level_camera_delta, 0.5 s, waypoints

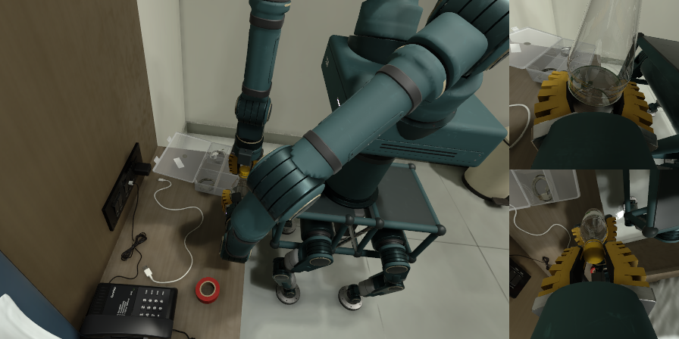R 44 569 562, 0 100 0, 99 0 -16, 26. L 44 694 570, 4 18 98, 100 1 -5, 57. Camera 788, 9 71 70, 99 -12 0

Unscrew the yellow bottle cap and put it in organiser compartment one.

R502500501500386500478 L499500499500500499488
